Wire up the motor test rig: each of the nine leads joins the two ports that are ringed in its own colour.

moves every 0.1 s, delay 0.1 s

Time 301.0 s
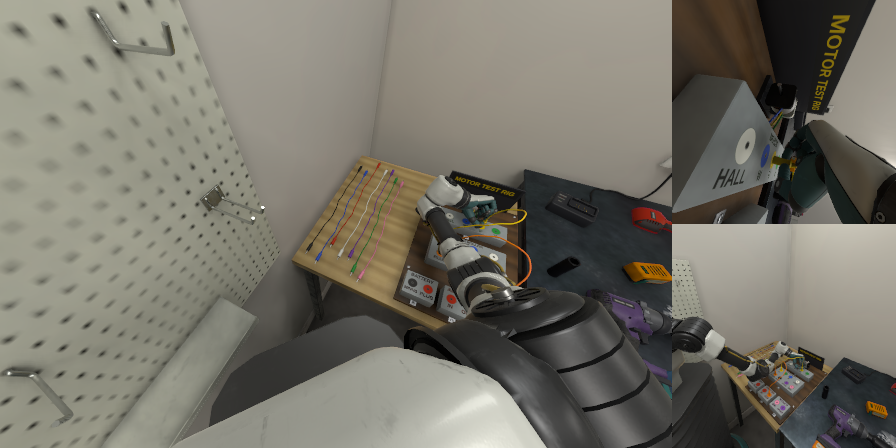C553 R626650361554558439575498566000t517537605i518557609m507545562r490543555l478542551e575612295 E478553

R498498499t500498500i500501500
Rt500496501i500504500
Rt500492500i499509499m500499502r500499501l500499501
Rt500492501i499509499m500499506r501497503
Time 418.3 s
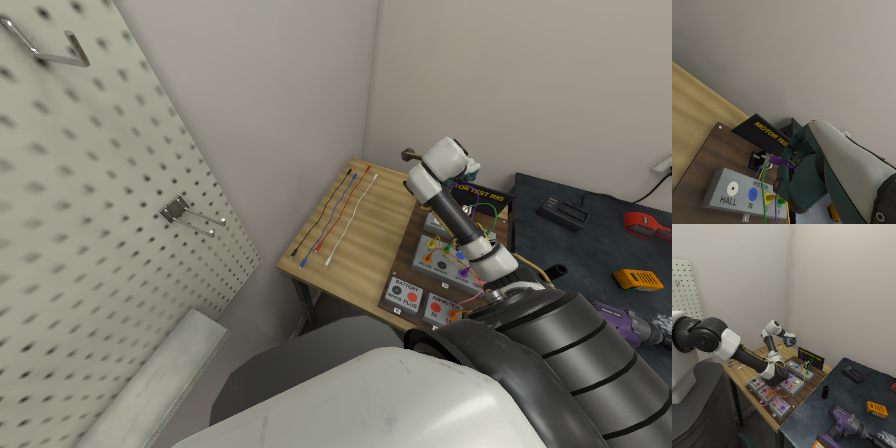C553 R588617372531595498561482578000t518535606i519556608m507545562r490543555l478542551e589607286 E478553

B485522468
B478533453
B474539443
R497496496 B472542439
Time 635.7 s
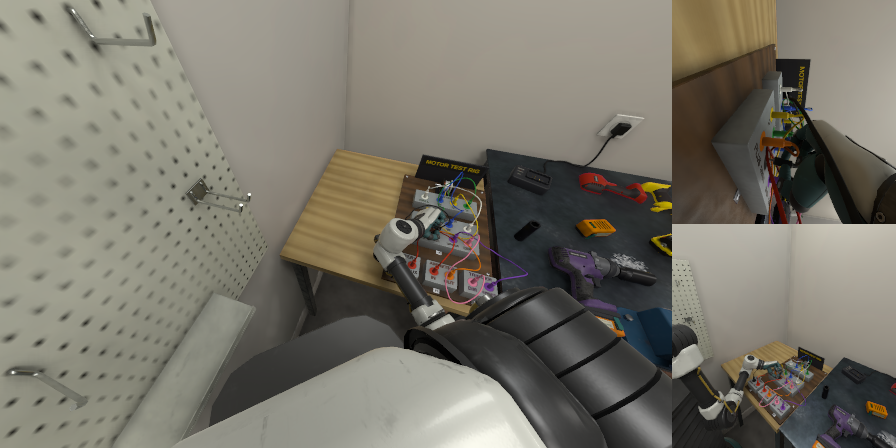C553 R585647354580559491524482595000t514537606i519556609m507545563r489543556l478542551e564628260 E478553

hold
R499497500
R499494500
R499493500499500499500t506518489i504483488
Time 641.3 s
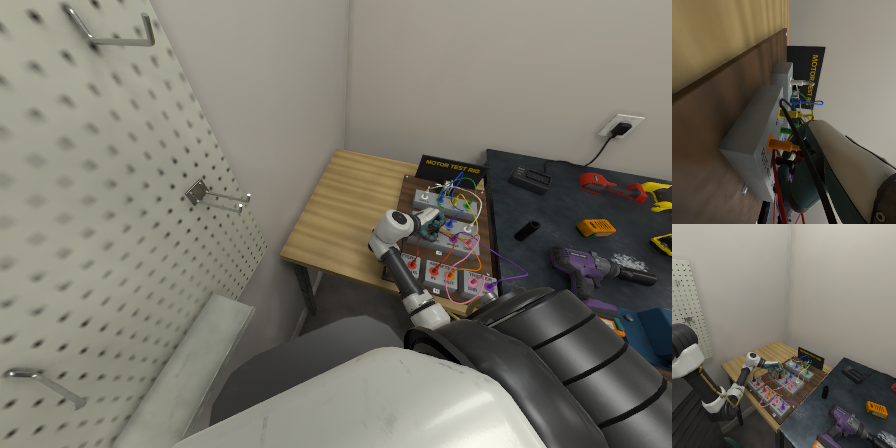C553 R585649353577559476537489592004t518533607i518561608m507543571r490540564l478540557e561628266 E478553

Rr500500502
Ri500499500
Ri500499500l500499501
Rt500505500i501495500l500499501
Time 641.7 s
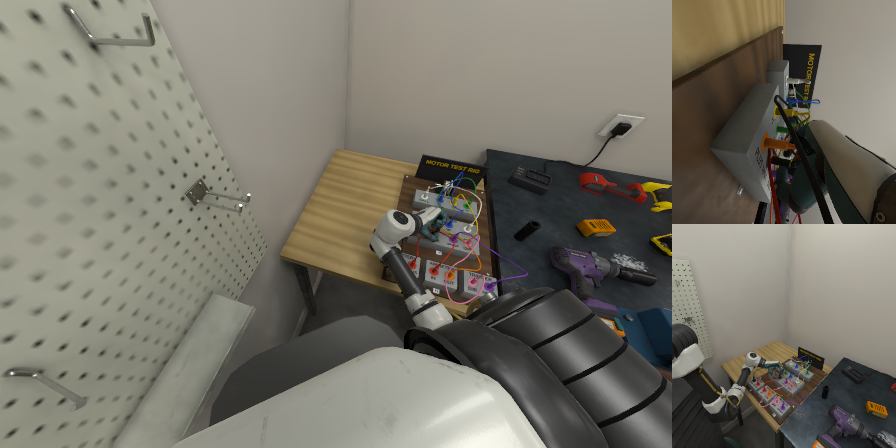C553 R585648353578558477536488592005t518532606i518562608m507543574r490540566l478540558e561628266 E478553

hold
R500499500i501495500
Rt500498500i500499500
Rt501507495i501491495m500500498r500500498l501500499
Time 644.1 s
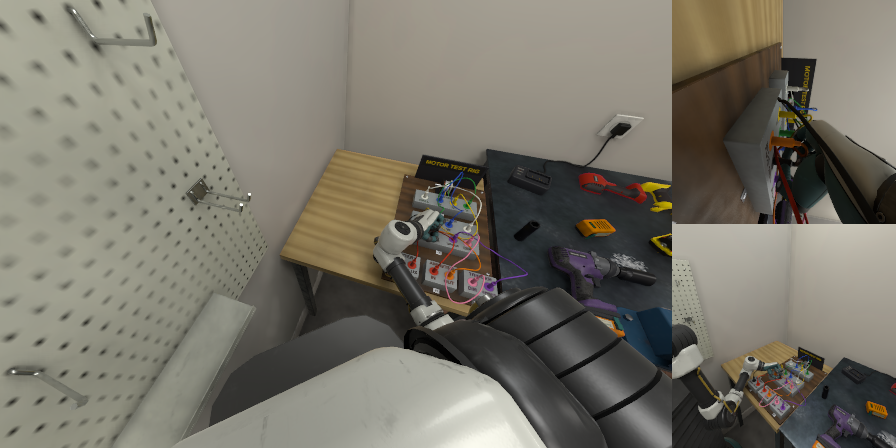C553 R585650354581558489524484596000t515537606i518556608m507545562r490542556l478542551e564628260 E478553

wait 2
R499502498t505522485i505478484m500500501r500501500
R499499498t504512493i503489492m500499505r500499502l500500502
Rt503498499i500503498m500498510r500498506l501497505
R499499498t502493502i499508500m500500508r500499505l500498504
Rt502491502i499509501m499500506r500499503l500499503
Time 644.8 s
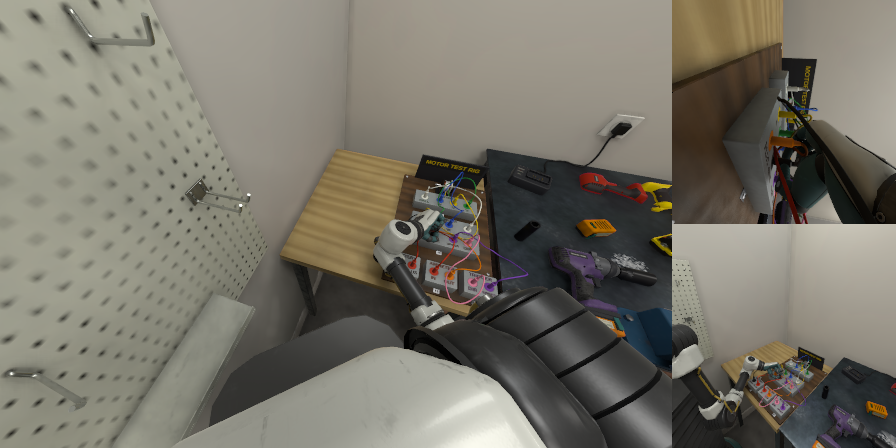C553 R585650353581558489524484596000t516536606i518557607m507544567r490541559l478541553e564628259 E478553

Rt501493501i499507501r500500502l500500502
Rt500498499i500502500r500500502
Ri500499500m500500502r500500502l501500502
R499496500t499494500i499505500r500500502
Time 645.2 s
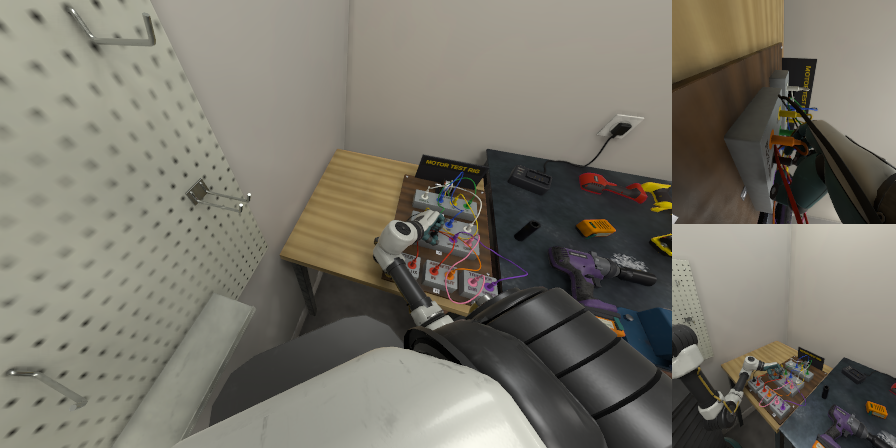C553 R585650353581558489524484596012t518528607i517566608m506544573r490540563l478539557e564628259 E478553

R498483501t497488502i498511500r500500502l500500502
R495467502t498489502m500500501r500500502
R492455504t499494499l500500501
R488450507501501500500
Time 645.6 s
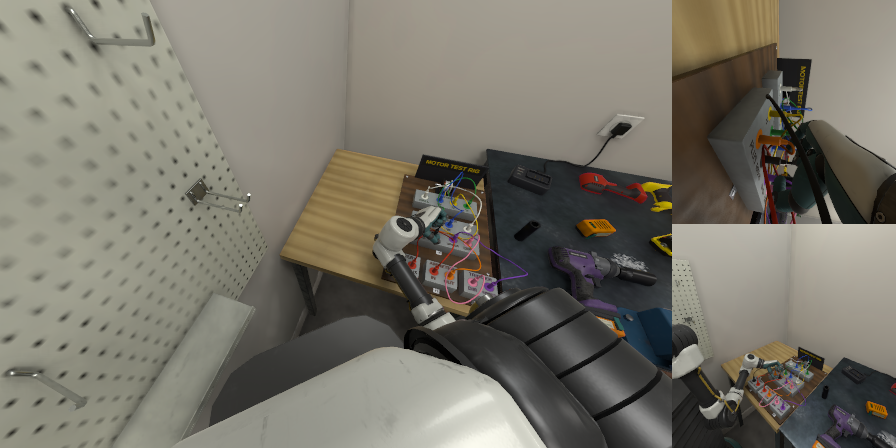C553 R584641353581558489524484596027t516518608i516576608m506544575r490540566l478539559e564628262 E478553

R483450513
R479453518501501499500m500500499
R475457524501501499500
R472461529
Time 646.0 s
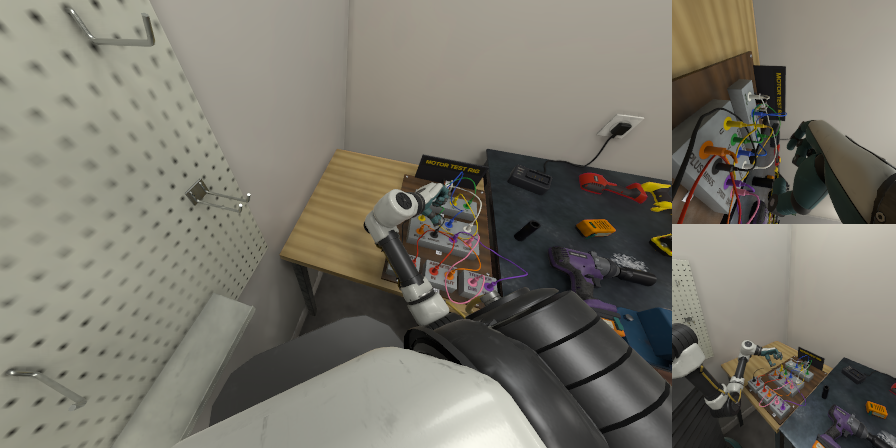C553 R578624358581558489525483595028t516517606i516577608m506544575r490540566l478539559e557628272 E478553

R469464532
R467467533
R465469533500500500500
R465470532
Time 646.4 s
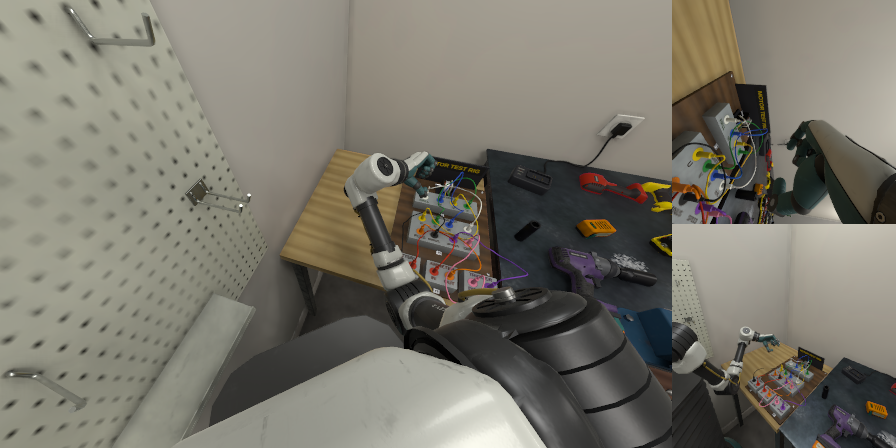C553 R566609371581558488526483595028t516517606i516577608m506544574r490540566l478539559e539624290 E478553

R465470531500499501500
R465470531
R465471529499499500500
R467472527
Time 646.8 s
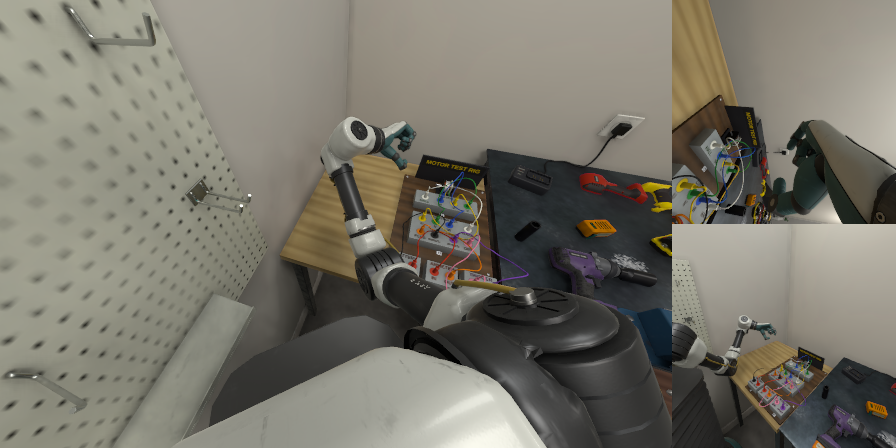C553 R549595387580558488526484595028t516517606i516577608m506544574r490540566l478539559e520609307 E478553

R473476520500499500500
R480481514
R489488507
R495494503500499500500
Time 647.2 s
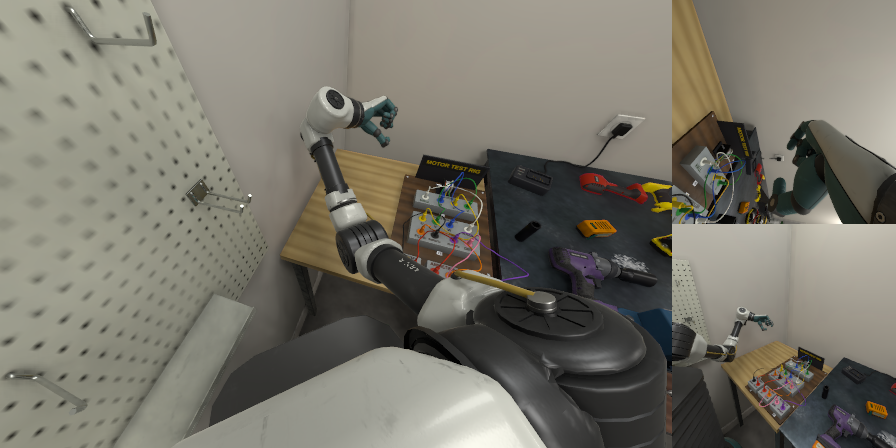C553 R540587395581558488525485596028t516517606i516577608m506544574r490540566l478539559e515601313 E478553

R498497500
hold
hold
hold
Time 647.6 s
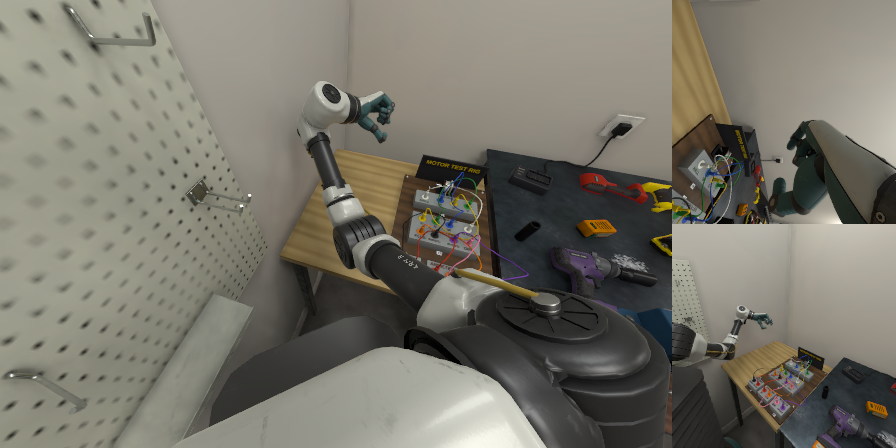C553 R539586396581558489524485596028t516517606i516577608m506544574r490540566l478539559e513599314 E478553

hold
hold
hold
R500498497
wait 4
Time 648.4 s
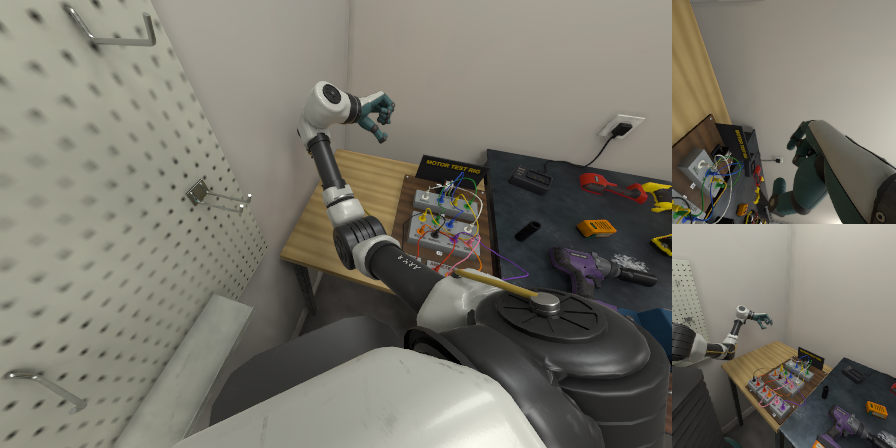C553 R539586396581558489524485596028t516517606i516577608m506544574r490540566l478539559e514600313 E478553

hold
hold
hold
hold
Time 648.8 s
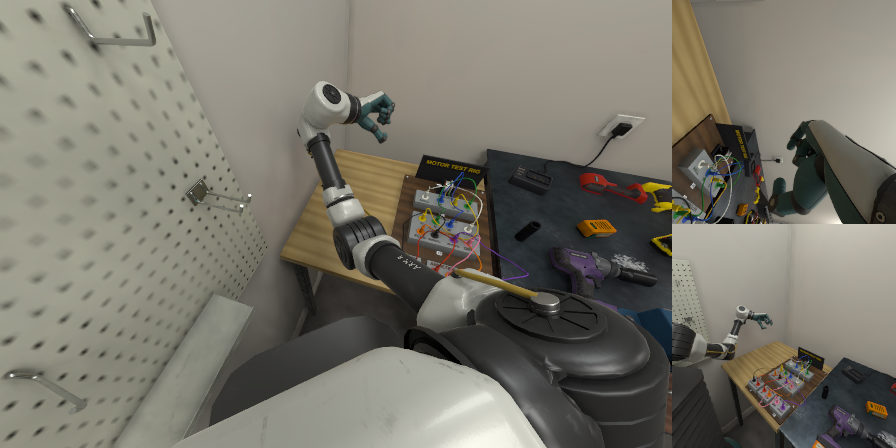C553 R539586396581558489524485596028t516517606i516577608m506544574r490540566l478539559e514600313 E478553

hold
hold
hold
hold
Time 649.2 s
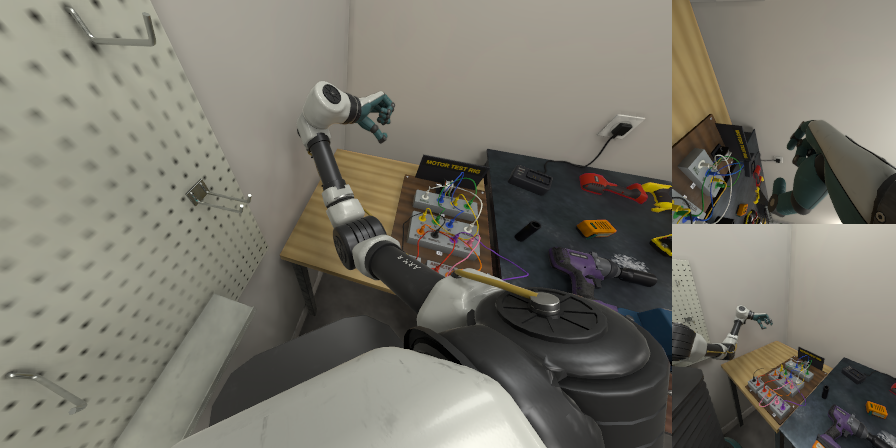C553 R539586396581558489524485596028t516517606i516577608m506544574r490540566l478539559e514600313 E478553

done
